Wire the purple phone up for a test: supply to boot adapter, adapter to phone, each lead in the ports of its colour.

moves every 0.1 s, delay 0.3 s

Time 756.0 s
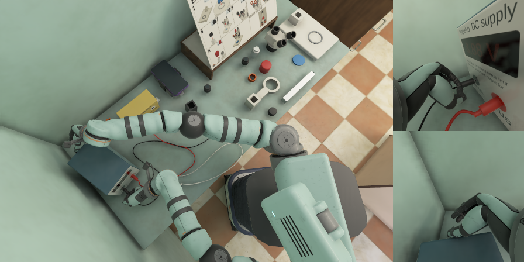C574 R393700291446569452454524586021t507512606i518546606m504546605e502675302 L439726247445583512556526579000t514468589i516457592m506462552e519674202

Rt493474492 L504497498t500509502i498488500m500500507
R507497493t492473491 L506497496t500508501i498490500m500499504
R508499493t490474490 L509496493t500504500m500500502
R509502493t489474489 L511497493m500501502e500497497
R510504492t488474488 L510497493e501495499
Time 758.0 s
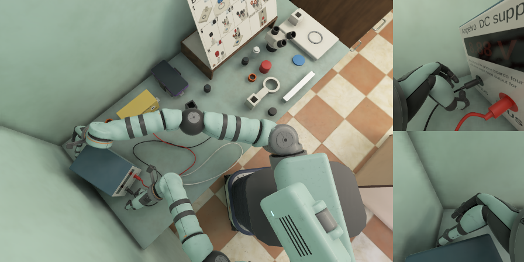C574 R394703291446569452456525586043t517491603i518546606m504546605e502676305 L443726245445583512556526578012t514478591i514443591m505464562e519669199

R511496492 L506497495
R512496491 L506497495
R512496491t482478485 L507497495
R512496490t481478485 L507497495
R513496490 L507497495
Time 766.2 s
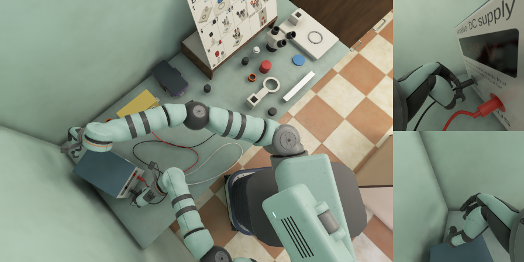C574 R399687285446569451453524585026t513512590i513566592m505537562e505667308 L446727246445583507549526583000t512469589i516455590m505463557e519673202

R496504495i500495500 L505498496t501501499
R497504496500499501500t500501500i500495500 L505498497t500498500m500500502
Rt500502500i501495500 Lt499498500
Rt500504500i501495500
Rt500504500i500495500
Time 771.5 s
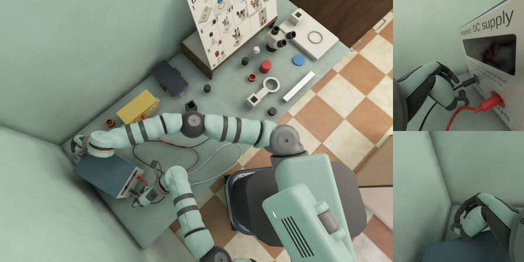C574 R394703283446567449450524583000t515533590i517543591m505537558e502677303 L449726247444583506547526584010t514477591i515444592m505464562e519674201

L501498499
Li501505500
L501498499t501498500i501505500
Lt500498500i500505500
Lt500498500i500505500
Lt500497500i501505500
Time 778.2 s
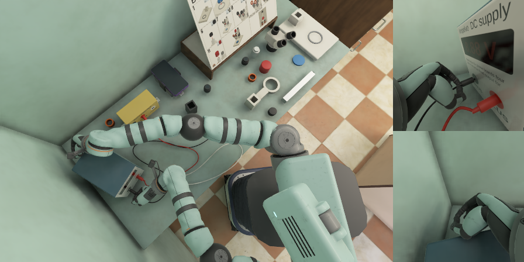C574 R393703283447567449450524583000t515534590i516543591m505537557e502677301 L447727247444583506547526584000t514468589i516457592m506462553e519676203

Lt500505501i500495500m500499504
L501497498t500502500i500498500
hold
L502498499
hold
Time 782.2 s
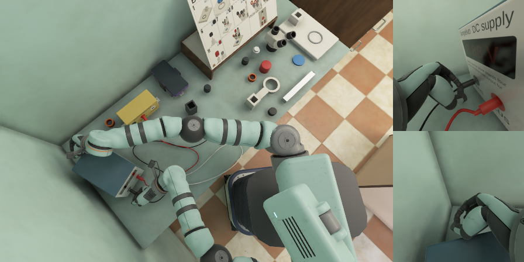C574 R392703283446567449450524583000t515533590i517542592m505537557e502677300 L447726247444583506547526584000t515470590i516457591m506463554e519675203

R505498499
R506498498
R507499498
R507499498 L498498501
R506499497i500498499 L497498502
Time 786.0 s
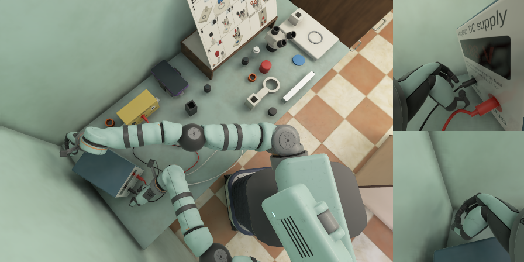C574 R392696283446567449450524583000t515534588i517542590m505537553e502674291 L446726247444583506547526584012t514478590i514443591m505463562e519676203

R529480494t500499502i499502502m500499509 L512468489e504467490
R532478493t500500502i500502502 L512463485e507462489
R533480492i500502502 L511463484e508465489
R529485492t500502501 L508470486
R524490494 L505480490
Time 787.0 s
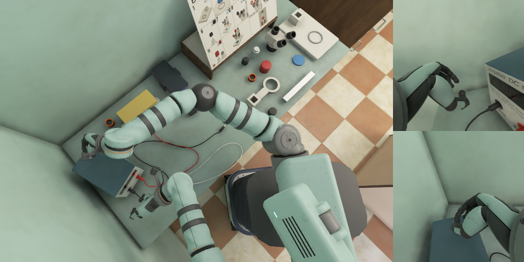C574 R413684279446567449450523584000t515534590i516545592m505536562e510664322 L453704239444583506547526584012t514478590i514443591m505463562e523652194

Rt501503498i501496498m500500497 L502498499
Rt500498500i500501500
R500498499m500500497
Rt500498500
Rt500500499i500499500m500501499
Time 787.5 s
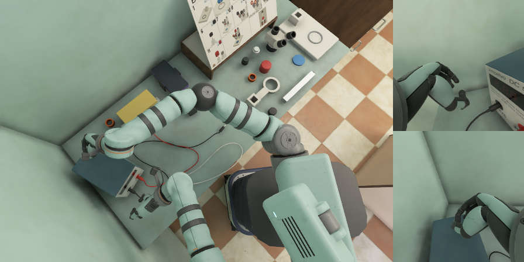C574 R413684279446567449450523583000t515535589i517543590m505536558e510663322 L453704239444583506547526584012t514478590i514443591m505463562e523652194

Rt502509495i502491495m500501501
Rt503517489i504485488m500501500
R504498500499501500500t503516489i504486488 L501496499
R513501502496504499500t501508494i502494494m500500501 L501489499501500500500
R524505505493507496500t500494500i500508500m500499503 L502482498504498500500
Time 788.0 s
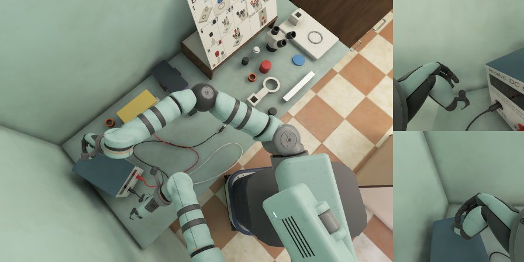C574 R413684279446567449450524583000t515534588i516543590m506537556e510663322 L453704239444583506547526584012t514478590i514443591m505463562e523652194

R536508509488512493500t499485503i498516502m500500503 L503476497511494499500
R546511511484516491500t499485503i498515503 L504474496518491498500
R550513511483520489500m500500504 L504473495523490498500
R550513511483522487500t500497500i500502500 L505473494524489498500
R549513510483523486500e516498518 L506474493524488498500
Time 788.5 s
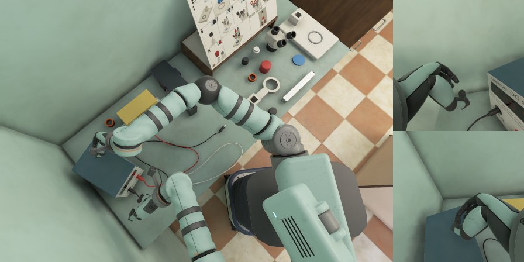C574 R422686282444564448461536585001t515530589i516550590m506537558e514663329 L453697239444582510544519588012t514478590i514443591m505463562e524649192

R548513510484524486500t500501500 L507475494524488498500
R546512510486525486500i500499500 L507476493522489497500
R544512509488525485500 L507478493519491497500
R542511508489526484500 L506483495513494498500
R541511508491526484500 L505488496508496499500
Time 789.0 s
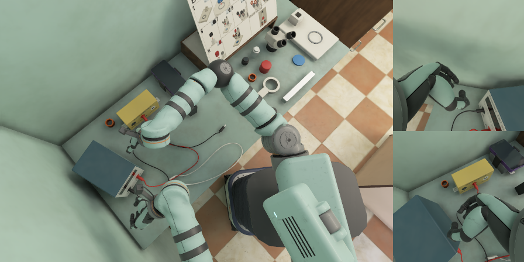C574 R448694289436561453507565575014t514521590i515558592m506537562e525662343 L456683237442574534524476594012t514478590i514443591m505463562e525646181

R540511508492526484500t501501500i500499500 L503493498504498500500
R539510507493527484500 L502497499
R539510507495527484500t500501500
R538510507496527483500
R538511507497527482500
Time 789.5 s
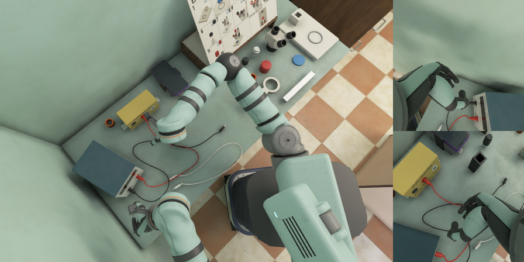C574 R470701295436571472557569546013t514522590i515557592m506537562e531663349 L458675235440567543513454588012t514478590i514443591m505463562e525645175

R538511507499527482500
R537511508500527482500
R537512507501526482500
R537513507502526481500
R537514508503525480500
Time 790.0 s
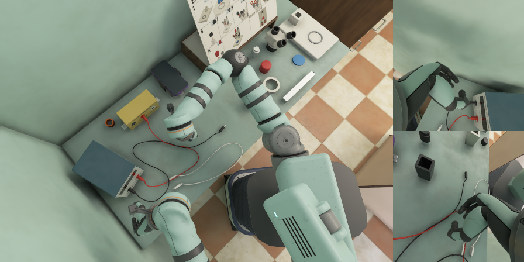C574 R491708300452588497588548503012t514522590i515556592m506537562e536665354 L458675235440567543513455588012t514478590i514443591m505463562e525645175

R538516508504525480500
R538518508506524480500
R537519509507522480500
R533520507506518483500
R523518505504512488500
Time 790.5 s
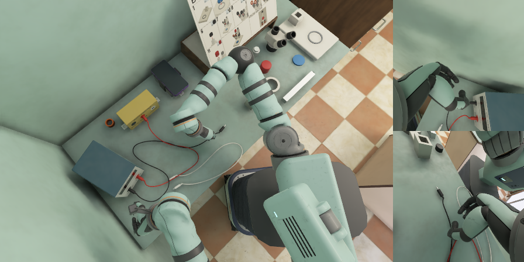C574 R512717306489598517590517460012t514522590i515556592m506537562e543668359 L458675235440567543513455588012t514478590i514443591m505463562e525645175

R513514502502506493500
R506507500
R502500499500501500500
R501498499
hold
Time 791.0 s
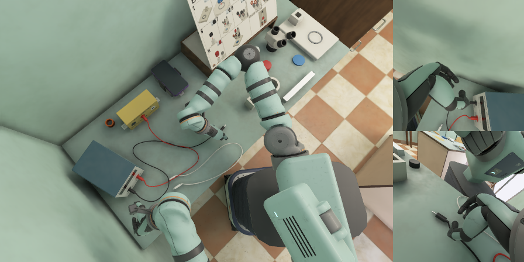C574 R528728310521594525578500437012t514522590i515556592m506537562e548670361 L458675235440567543513455588012t514478590i514443591m505463562e525645175

R501501500
R504509503500499501500
R506516504
R505517503500499500500
R503513501
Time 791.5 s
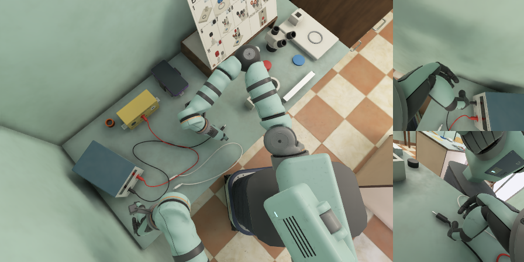C574 R528729310521594525577499436012t514522590i515556592m506537562e548670362 L458675235440567543513455588012t514478590i514443591m505463562e525645175

R501506500
hold
Rt500500501
hold
Rt500503501i500497501
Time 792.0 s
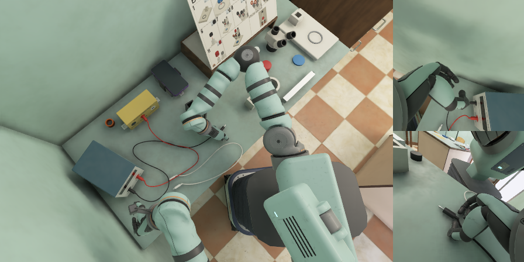C574 R529736312521595525578499437011t514522590i515556591m506537562e548672362 L458675235440567543513455588012t514478590i514443591m505463562e525645175

Rt500504501i500496501
Ri500495500
R502500500t500503500i501495500
Ri500495500
Rt499502500i500495500
Rt499502500i500496500
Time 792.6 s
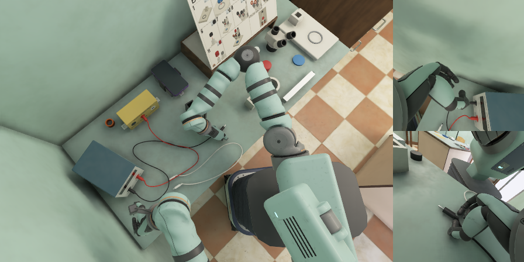C574 R529736312521595525578500437007t515525590i515552591m506537562e548672362 L458675235440567543513455588012t514478590i514443591m505463562e525645175

R501499499t499503500i500496500
Rt500503501i501496500
Rt500504501i501496500
Ri500501500
Rt500501499i500498499
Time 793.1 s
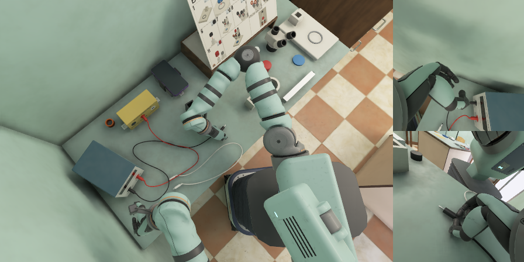C574 R530736312521595525578500437001t515528590i516546591m506537562e548672362 L458675235440567543513455588012t514478590i514443591m505463562e525645175

Rt500503499i500496498m500500498
Rm500500497
Rt500503499
Rm500500497
hold
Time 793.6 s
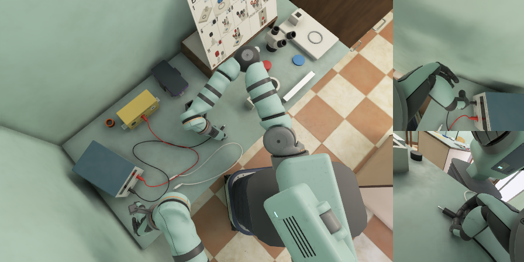C574 R530736312521595525578500437000t515529590i516544592m506537562e548672362 L458675235440567543513455588012t514478590i514443591m505463562e525645175

hold
Rm500500498
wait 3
R499490499500499501500t500504499i501496498
R495480498499496502500m500500498
R483473496497490505500
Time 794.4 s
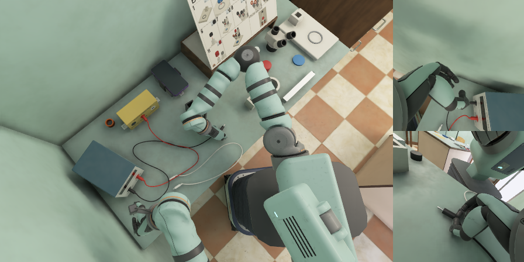C574 R530736312521595525578500437000t515529590i516544592m506537556e548672362 L458675235440567543513455588012t514478590i514443591m505463562e525645175

R471471495494483509500t500503499i500497499m499500500e484496492
R461476494493479510500m500500501
R455483492495476510500
R452489492496474510500t501504498i501496497
R451493492497472510500t501505498i501495497
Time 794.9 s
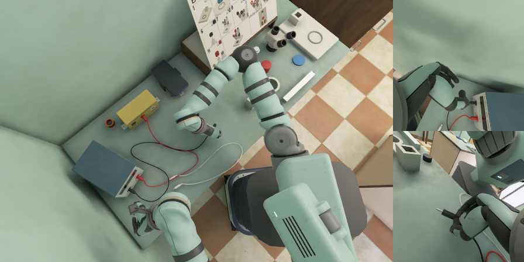C574 R519725310506598521588504453000t514530590i516544592m505537555e546670360 L458675235440567543513455588012t514478590i514443591m505463562e525645175

R450496492500472509500m500500499
R450498492502472508500m500501498
R449500493503471507500t501505498
R449501494505471506500
R449502497508473505500
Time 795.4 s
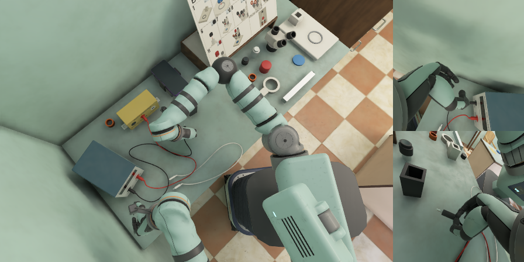C574 R491721306482598512598518501000t514530590i516543592m506537555e528670349 L458675235440567543513455588012t514478590i514443591m505463562e525645175

R449504500509475504500
R453507504509477503500
R458509508509481503500
R469509511507487502500
R482508510504493502500
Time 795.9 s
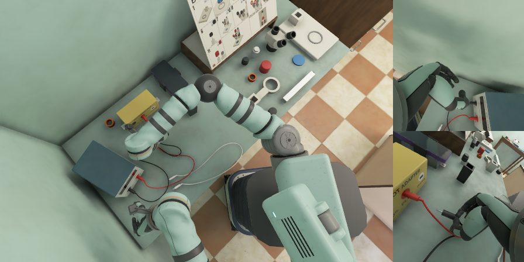C574 R462723304470595510584521550000t514530590i516543592m506538554e514665331 L458675235440567543513455588012t514478590i514443591m505463562e525645175

R493504506
Rm500500499
R501499500t501503499i501497498m500499500
Rm500499502
Rm500499503
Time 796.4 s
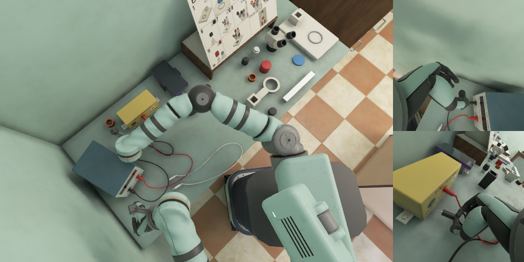C574 R450727308466593513574518565000t514530590i516543592m506538554e509667322 L458675235440567543513455588012t514478590i514443591m505463562e525645175

R501498501500501500500
R500497502500503500500
R499497502500504500500
R498497502500504500500
R499498502501504500500
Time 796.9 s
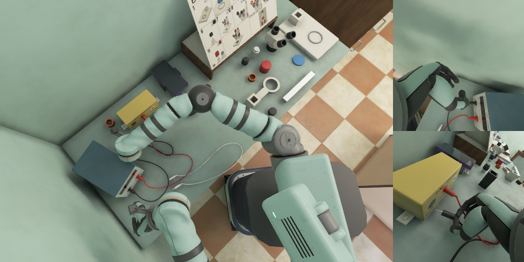C574 R449727308466593513575518564000t515530590i517543592m506537556e509668322 L458675235440567543513455588012t514478590i514443591m505463562e525645175

R499498502501503501500
R500497502500502501500
R500497501500501500500
R500498501
R500499501
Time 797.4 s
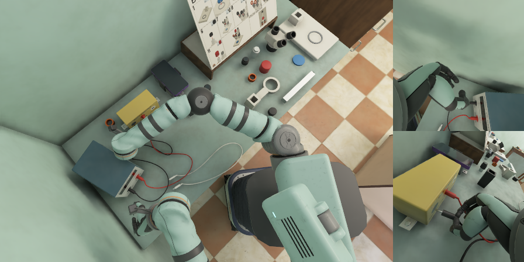C574 R448727310467593516579518559000t515530590i517543592m506537556e508668321 L458675235440567543513455588012t514478590i514443591m505463562e525645175

R500498501
R500498501
R500498501
R500498501
hold
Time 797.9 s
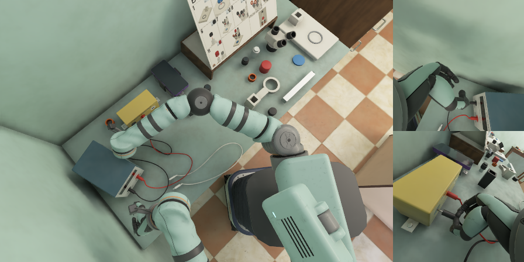C574 R447726311467593516579518559000t515530590i517544592m506537556e508668320 L458675235440567543513455588012t514478590i514443591m505463562e525645175

hold
R499498501t501504498i500495497
R498498502t501507497i501493496m500500499
R498498502t502508496i502492495m500501498
R498498502t502509496i502491495
R497498502m500501498
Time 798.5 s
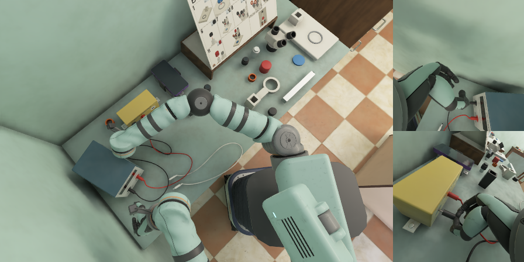C574 R446726311467593516579518559000t514530590i516543592m506537556e508669320 L458675235440567543513455588012t514478590i514443591m505463562e525645175

R497498503
R497498504
R498499504
R498499504
R497499505
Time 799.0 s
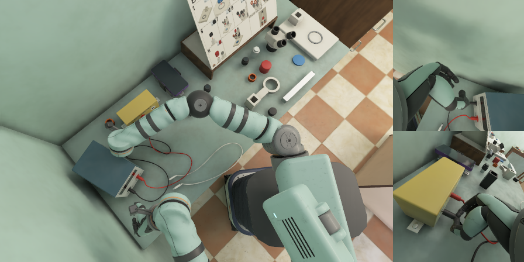C574 R445726312467593516579518558000t514531590i516544592m506538553e507669318 L458675235440567543513455588012t514478590i514443591m505463562e525645175

hold
hold
hold
R498499504t502506497i502492495
R499499503t501500499i500500498m500500502
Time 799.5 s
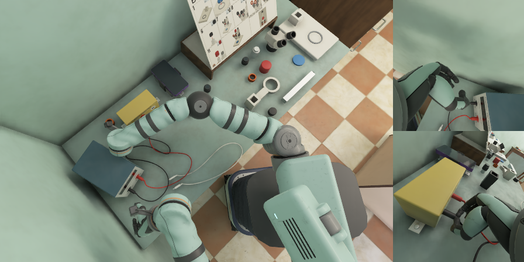C574 R444726313467593516579518559000t514531590i516544592m506538553e507669318 L458675235440567543513455588012t514478590i514443591m505463562e525645175

R500499502t501494500i499509499m499499505
R501499501t501491502i499512500m499499505
R502498500t502490502i499511500
Rt502491501i499505500m500500502
Rt500498500m500500504
hold
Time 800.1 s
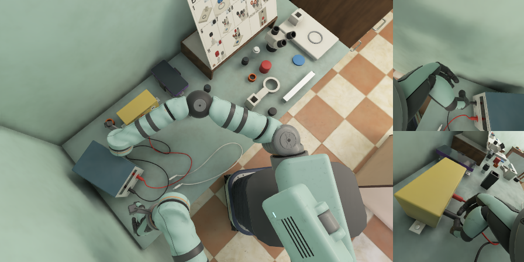C574 R444726313467593516579518559007t514526590i515553592m505537558e507669318 L458675235440567543513455588012t514478590i514443591m505463562e525645175

hold
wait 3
R502499499
hold
hold
hold
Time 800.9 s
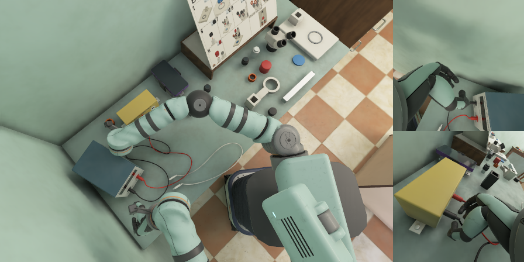C574 R444726313467593516579518559012t514522591i514556591m505537562e507669318 L458675235440567543513455588012t514478590i514443591m505463562e525645175

R502491499
R503483499
R505473498
R507465497
R507462495
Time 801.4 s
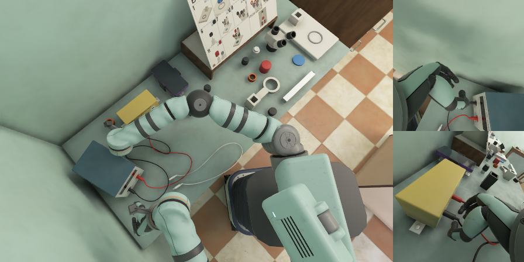C574 R444724313467593516579518559012t514522591i514556591m505537562e507668318 L458675235440567543513455588012t514478590i514443591m505463562e525645175

R506464495
R505471496
R504480497
R503490498
hold
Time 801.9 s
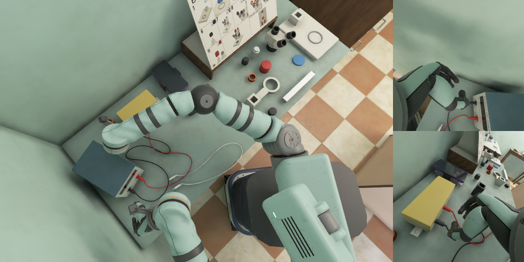C574 R447707311467593516579518559012t514522591i514556591m505537562e510658317 L458675235440567543513455588012t514478590i514443591m505463562e525645175

R502498499
hold
R503497499
R510495499500499501500
R518491498499498502500
R527483495495494506500
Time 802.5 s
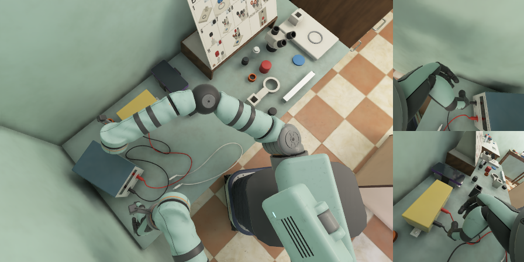C574 R448703311467593516579518559012t514522591i514556591m505537562e511655317 L458675235440567543513455588012t514478590i514443591m505463562e525645175

R534475491491489511500
R536469487489485514500
R534466484488483516500
R531464481488483517500
R528463480487483516500
